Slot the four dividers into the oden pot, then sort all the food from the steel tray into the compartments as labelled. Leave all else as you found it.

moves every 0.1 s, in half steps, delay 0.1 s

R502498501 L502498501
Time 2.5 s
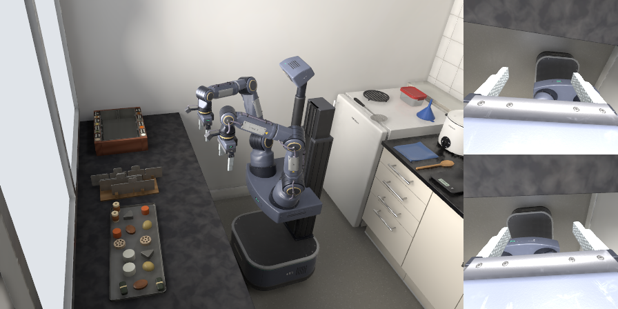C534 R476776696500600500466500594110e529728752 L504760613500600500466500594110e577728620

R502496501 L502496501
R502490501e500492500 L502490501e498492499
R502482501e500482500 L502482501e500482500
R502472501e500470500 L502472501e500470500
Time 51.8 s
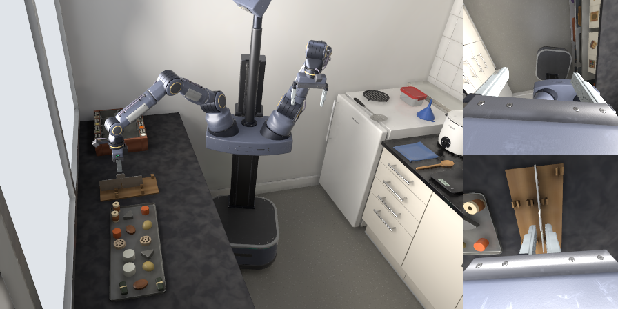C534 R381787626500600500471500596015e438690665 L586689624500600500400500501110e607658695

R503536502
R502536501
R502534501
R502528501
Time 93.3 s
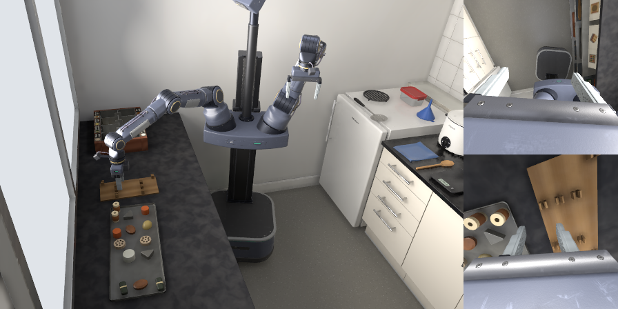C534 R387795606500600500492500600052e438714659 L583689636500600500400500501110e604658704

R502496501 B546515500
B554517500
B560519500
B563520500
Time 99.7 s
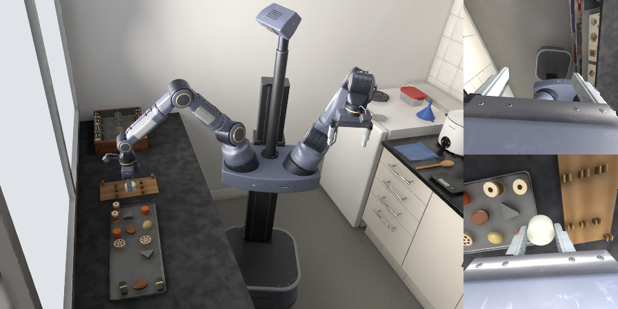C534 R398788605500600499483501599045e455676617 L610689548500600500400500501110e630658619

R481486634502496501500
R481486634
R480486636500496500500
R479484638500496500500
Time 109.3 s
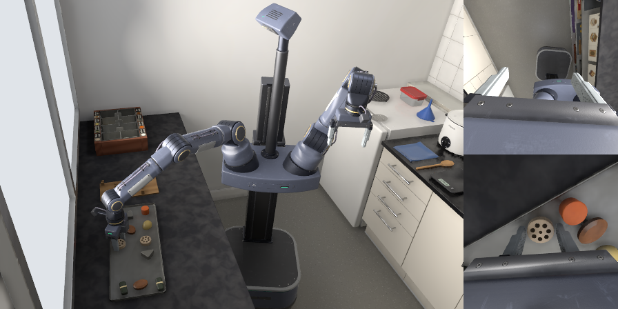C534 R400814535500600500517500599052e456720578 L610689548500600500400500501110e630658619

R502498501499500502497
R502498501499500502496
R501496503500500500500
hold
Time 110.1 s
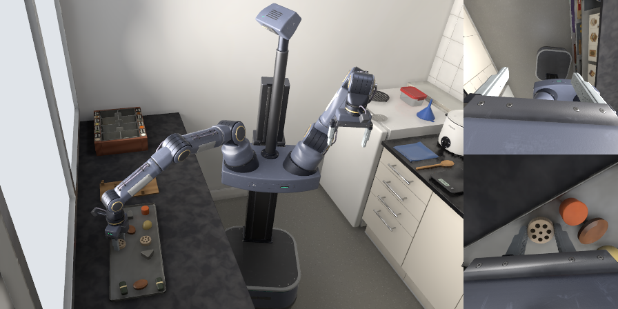C534 R400814535500600500517500599045e456720578 L610689548500600500400500501110e630658619

hold
hold
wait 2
R502476504
R502450504
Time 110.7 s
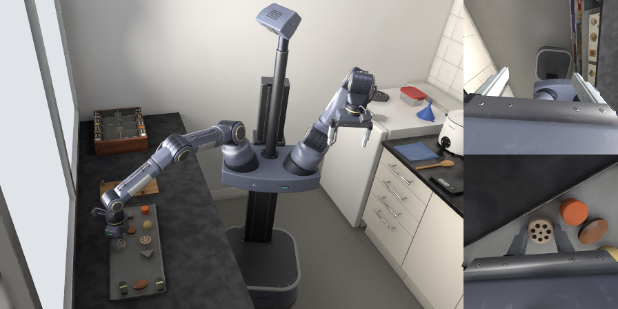C534 R400813535500600500517500599043e456719578 L610689548500600500400500501110e630658619

R501426505
R498422515
R490438550500496500500e510442519
R480460588500492500500
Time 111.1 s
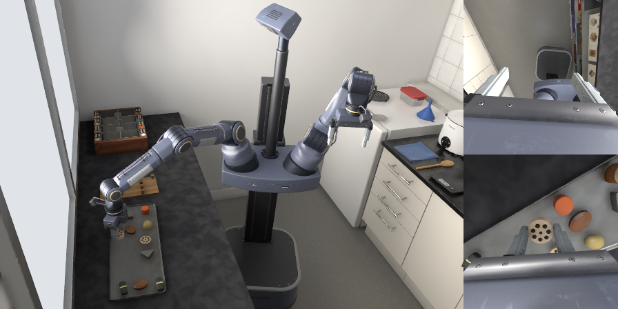C534 R399799539500600500516500599043e458708581 L610689548500600500400500501110e630658619

R472476618500490500500
R468480633500490500500
R469484639500490500500
R467484642500488500500
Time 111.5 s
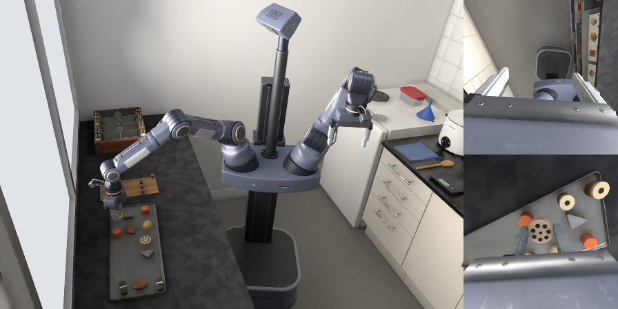C534 R392795565500600500509500600043e454696592 L610689548500600500400500501110e630658619

R468482641500488500500
R467482638502488501500
R468482641502488501500
R467484642500488500500
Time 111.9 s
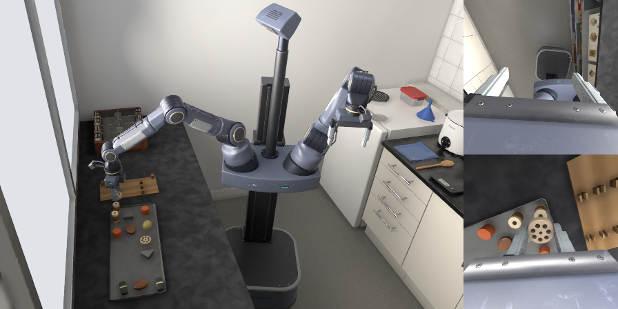C534 R385792593500600500500500600043e449689605 L610689548500600500400500501110e630658619

R467484642500488500500
R467484638500488500500
R467482638500488500500
R467482642502488501500
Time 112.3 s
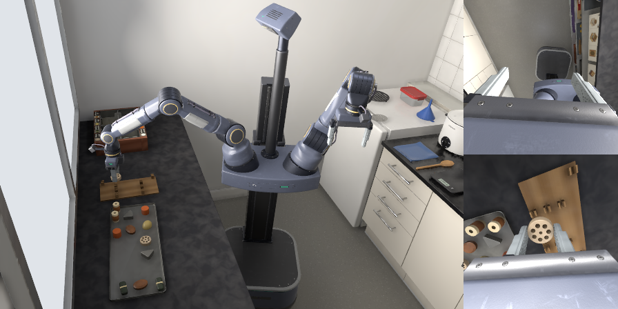C534 R378789622500600500491500600043e444688618 L610689548500600500400500501110e630658619

R467482642502488501500
R468484641500488500500
R468484641500490500500
R467484638500490500500
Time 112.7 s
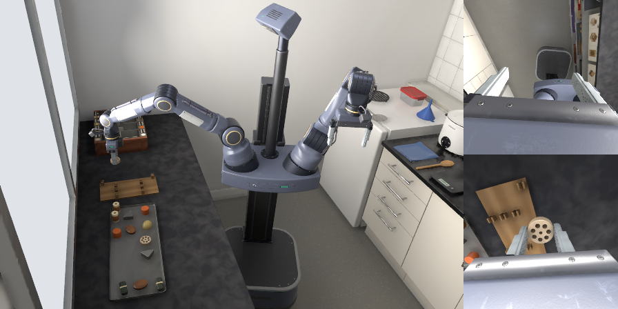C534 R370786650500600500483500599043e438692631 L610689548500600500400500501110e630658618

R467484642502488501500
R469486639500488500500
R470488633500488500500
R472490622499490502500
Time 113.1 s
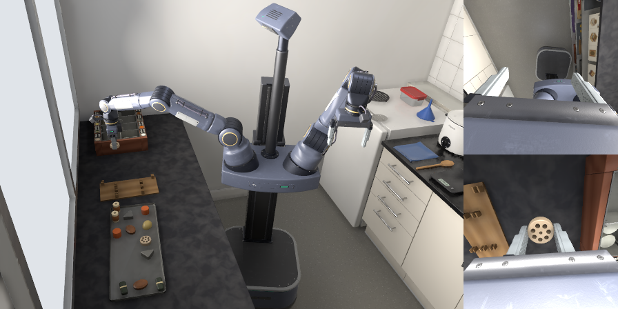C534 R363783679501600500475500597043e431703648 L610689548500600500400500501110e630658618

R477494597501492503500
R484496565
R492496530500498500500
hold
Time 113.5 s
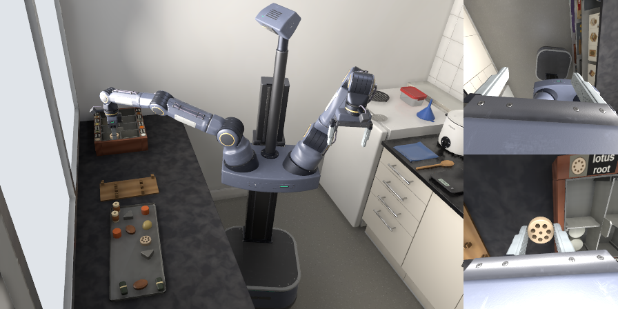C534 R359782694500600500471500596043e429715661 L610689548500600500400500501110e630658618

hold
hold
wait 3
R503498499
hold
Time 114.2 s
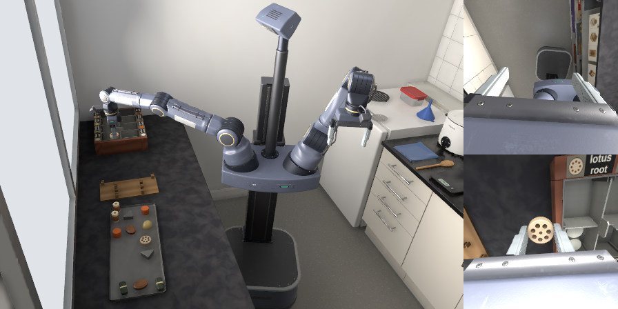C534 R359782694500600500471500596043e429715661 L610689548500600500400500501110e630658618

hold
hold
B496499500
B484495500
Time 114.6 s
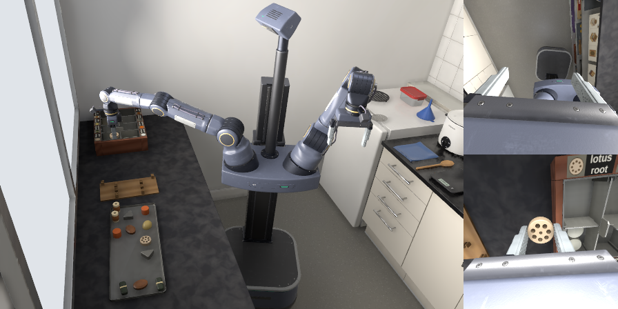C534 R359782694500600500471500596043e429715661 L610689548500600500400500501110e630658619

R503500502 B469490501
B457487501
B454486500
B462488500
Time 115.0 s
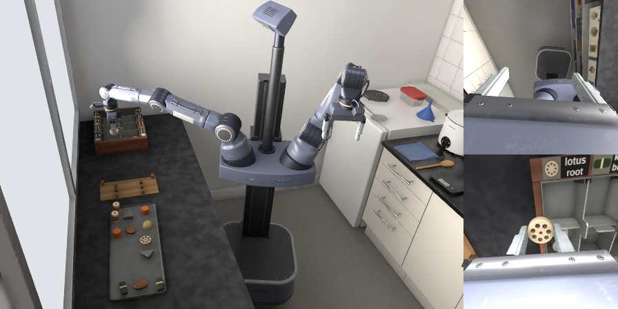C534 R354783710500600500471500596043e425715676 L605689565500600500400500501110e626658635

B476492500
hold
hold
hold
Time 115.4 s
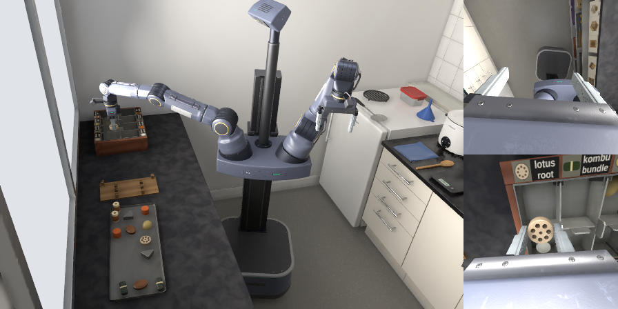C534 R352782715500600500471500596043e423714682 L604689570500600500400500501110e624658640

hold
hold
hold
hold
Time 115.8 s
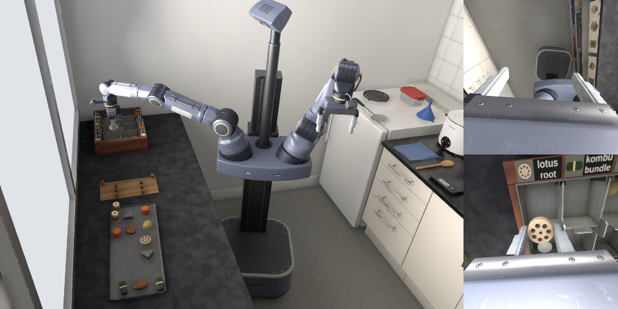C534 R352782715500600500471500596043e423715682 L603689570500600500400500501110e624658640

hold
R501516503
R499534506
R500554504
R501564503
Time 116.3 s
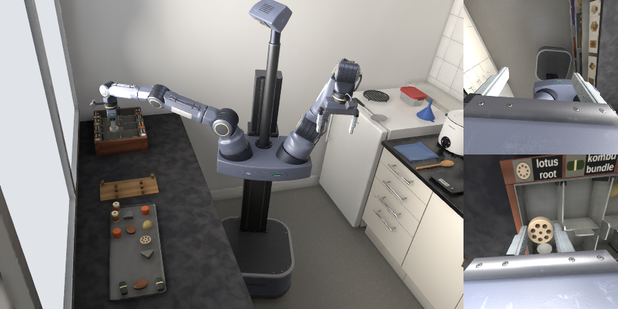C534 R352787715500600500471500596043e422719683 L603689570500600500400500501110e624658640

R504566500
R508562502
R508556502
R508554502
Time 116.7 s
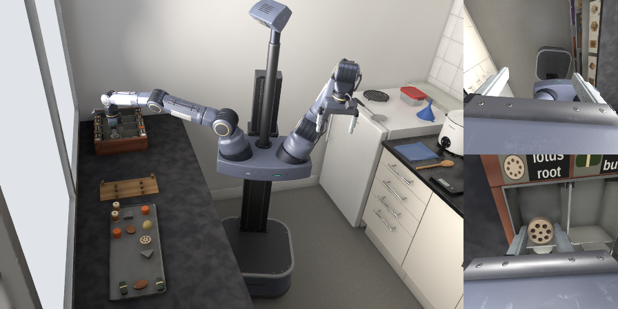C534 R353801716500600500471500596043e421724683 L603689570500600500400500501110e624658640

R504542500
R504528500500500500505
R502512501
hold
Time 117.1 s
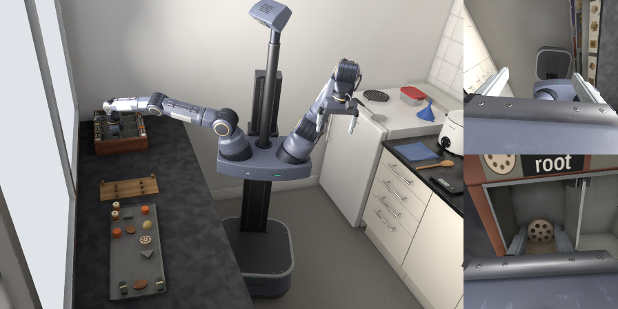C534 R353809716500600500471500596043e421728683 L603689570500600500400500501110e624658640

hold
hold
hold
R503476499
R503452499
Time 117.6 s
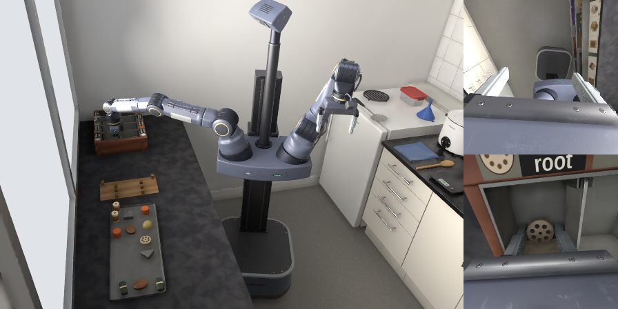C534 R353808716501600500471500596048e421727683 L603689570500600500400500501110e624658640

R502418501
R502398501
R503396495
R506414481500500500492
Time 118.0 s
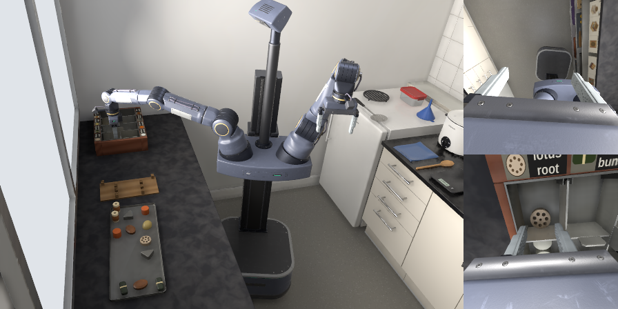C534 R353790715500600500471500596048e423716682 L603689570500600500400500501110e624658640

R515442446
R522466409
R528486382
R532496371
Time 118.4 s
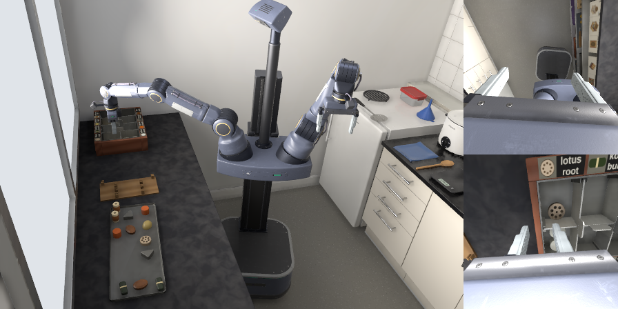C534 R357781699500600500471500596040e426700669 L603689570500600500400500501110e624658640

R533506369500502500500
R533510367
R532514368e525470429
R532514368
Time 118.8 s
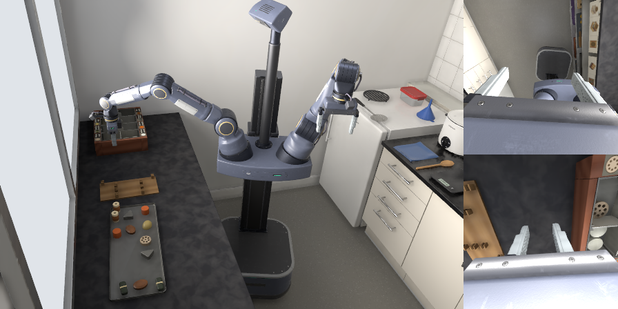C534 R364783672500600500472500596040e432690654 L603689570500600500400500501110e624658640

R533514367
R532514368
R532516371
R532518371498502499500
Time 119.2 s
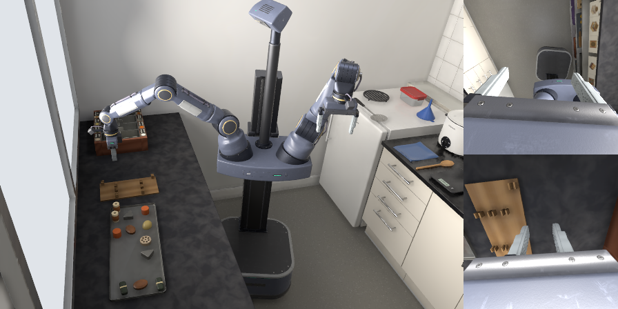C534 R371787644500600500472500596040e438687642 L603689570500600500400500501110e624658640

R532516371
R531516370
R533514367500500500500
R532516371
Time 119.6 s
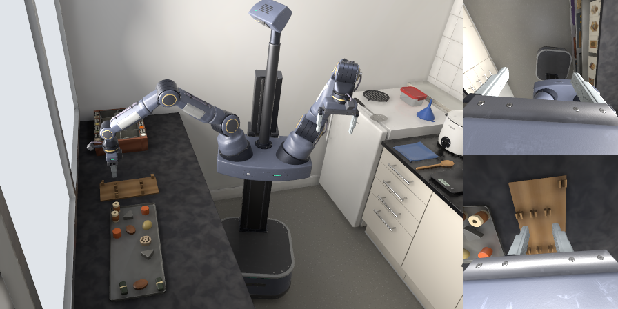C534 R377791616500600500473500596040e441689630 L603689570500600500400500501110e624658640

R532514371
R533516367
R533516367
R531516370499502502500
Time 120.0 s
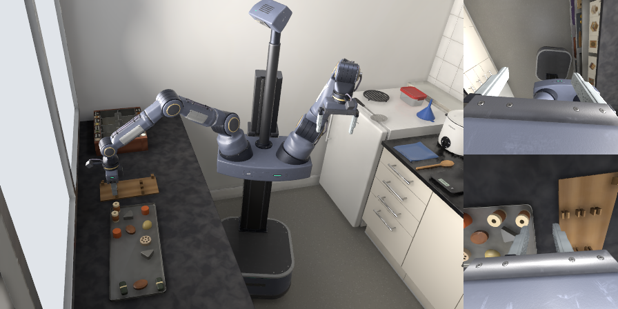C534 R384795589500600500473500596040e445695618 L603689570500600500400500501110e624658640

R531516370
R531516370
R530516379
R529514385498500499500
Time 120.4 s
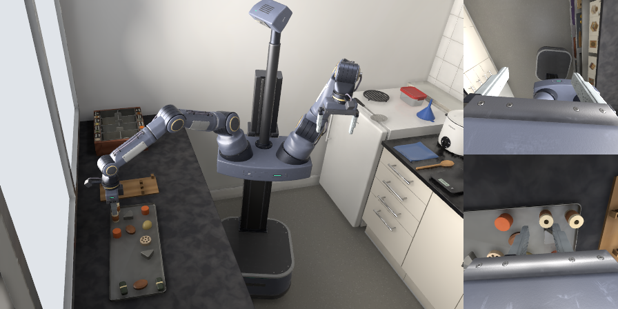C534 R390798562500600500474499597040e448708606 L603689570500600500400500501110e624658641

R522510413
R515506442
R509500473
hold
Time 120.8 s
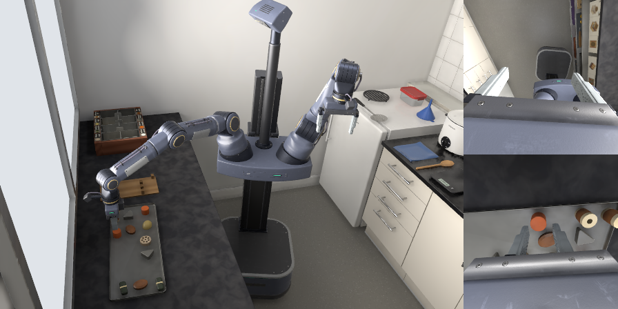C534 R394800548500600500474500597040e448720600 L603689570500600500400500501110e624658641

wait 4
R501498503
hold
R501498503
R501496503
hold
R501498503
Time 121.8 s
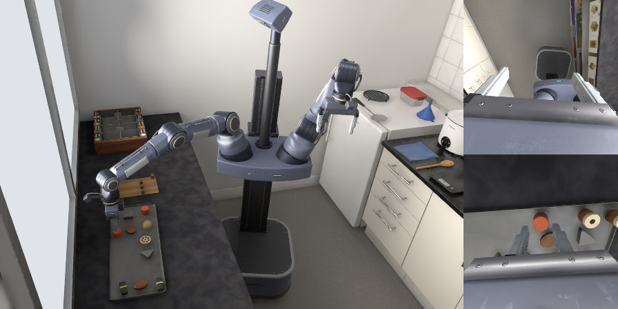C534 R394800548500600500474500597040e448720601 L603689570500600500400500501110e624658641

R502510501
R503526502
R503540502
R503544502
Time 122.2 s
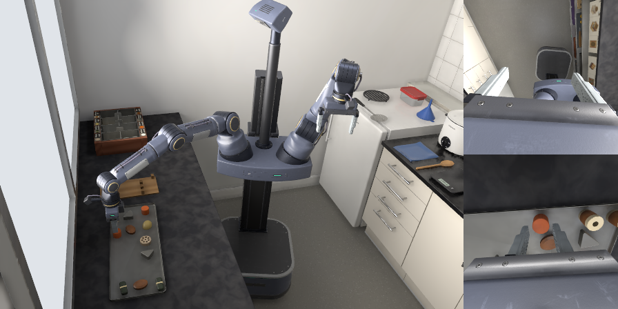C534 R394805548500600500474500597040e448723600 L603689570500600500400500501110e624658641

R503538502
R501524503
R501510503
R502502501
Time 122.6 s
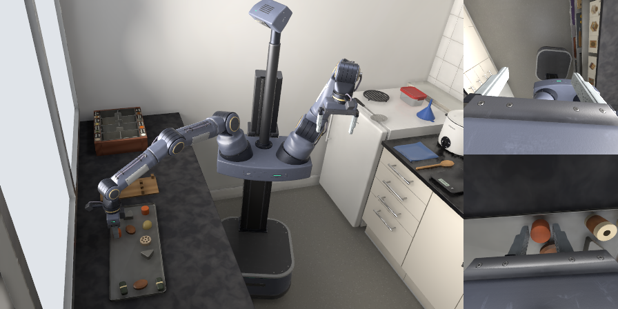C534 R394811549500600500474500597040e447727600 L603689570500600500400500501110e624658641

hold
R503498502500500500497
R503496502500500500496
hold
R502496501499500502497
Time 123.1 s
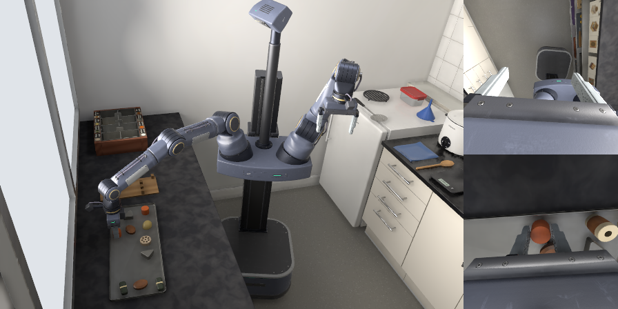C534 R394811548500600500474500597036e447727600 L603689570500600500400500501110e624658641

hold
R501498503500500500497
hold
hold
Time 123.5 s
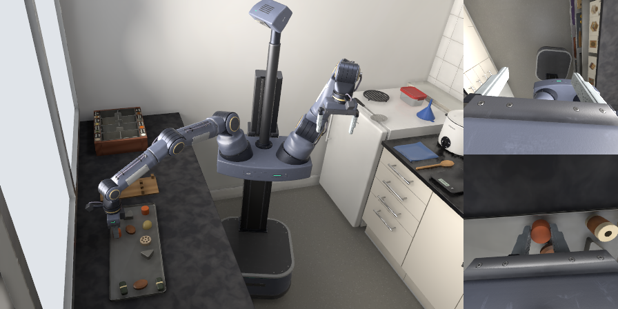C534 R394811548500600500474500597033e447727600 L603689570500600500400500501110e624658641

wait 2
R502476501500500500496
R502452501500500500509
R502428504
R503426515
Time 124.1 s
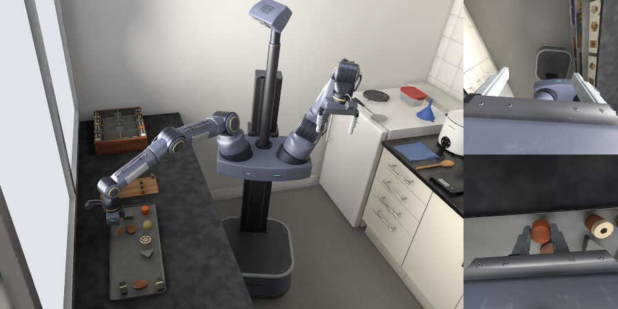C534 R394806548500600500474500597032e448722600 L603689570500600500400500501110e624658641

R498436545
R494458579
R489472611e507408541
R488478629
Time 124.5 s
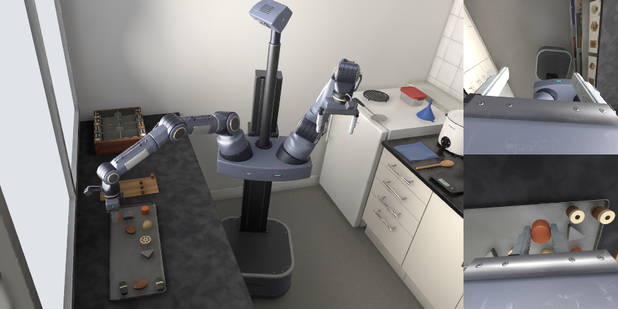C534 R393795559500600500474500597033e449704606 L603689570500600500400500501110e624658641

R488482638
R489482641
R489482636
R489482636502498501500
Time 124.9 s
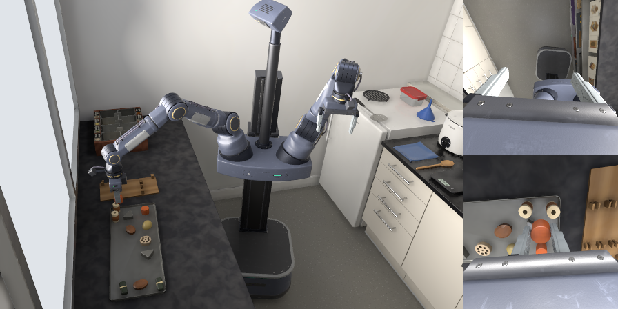C534 R389791587500600500474500597033e448689619 L603689570500600500400500501110e624658640

R489484636
R489482636
R489482636
R487482635
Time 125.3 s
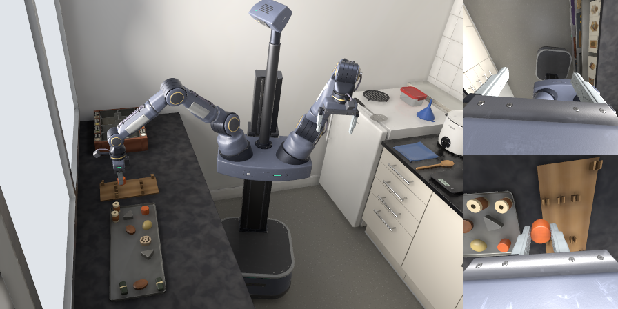C534 R386788615500600500473500596033e447681633 L603689570500600500400500501110e624658640

R486482637
R488482638
R489482636501498498500
R488482638
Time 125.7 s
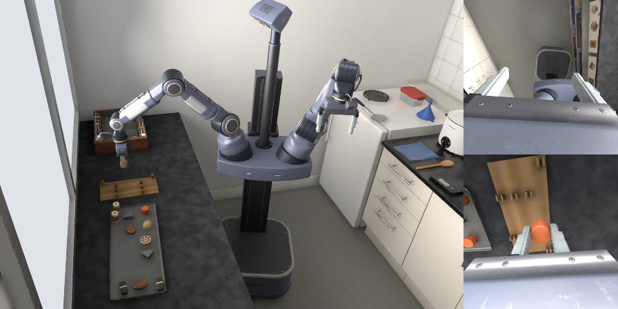C534 R383785643500600500473500596033e445678644 L603689570500600500400500501110e624658640

R488484638
R488484638
R488484638
R487486635
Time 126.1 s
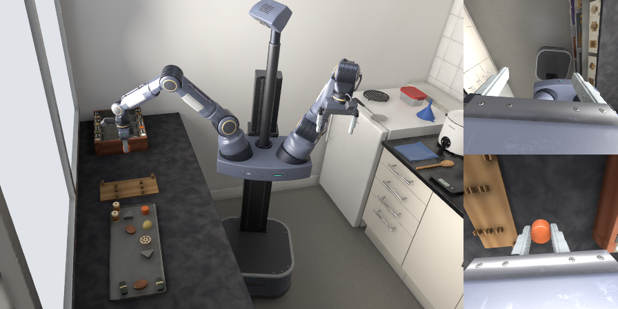C534 R379782672501600500472500596033e441680654 L603689570500600500400500501110e624658640

R488488638
R489492636499498502500
R488494638
R488496643
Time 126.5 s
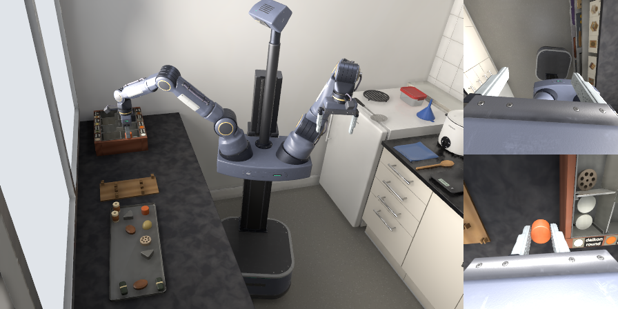C534 R376780700500600500471500596033e435687666 L603689570500600500400500501110e624658640

R487498635
R487498635
R490500630
R491506617
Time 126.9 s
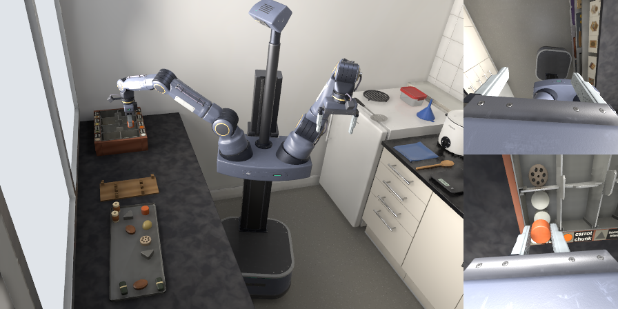C534 R373780728500600500471501596033e429699683 L603689570500600500400500501110e624658640

R493516586
R496522551
R498514520502498501500
hold
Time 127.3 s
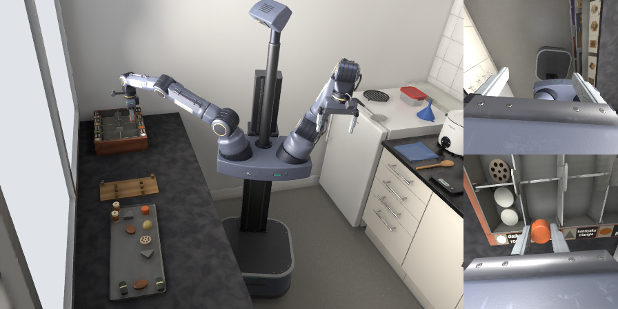C534 R371783744500600500471500596033e428709693 L603689570500600500400500501110e624658640

hold
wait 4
R503498499
hold
hold
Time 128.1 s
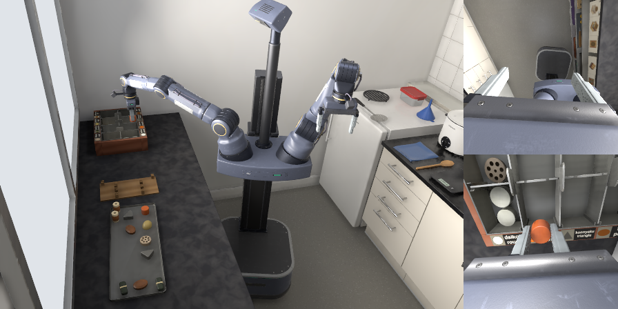C534 R371783744500600500471500596033e428709693 L603689570500600500400500501110e624658640

R501498498
hold
R503510499
R502530501
R500552500
R501566498
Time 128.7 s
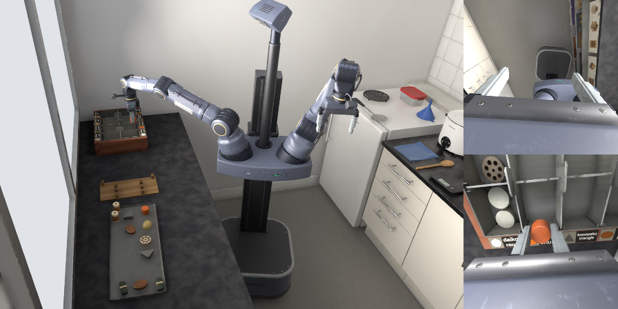C534 R371789744500600500471500596033e428711693 L603689570500600500400500501110e624658640

R503570499
R503566502
R503556502
R502544501
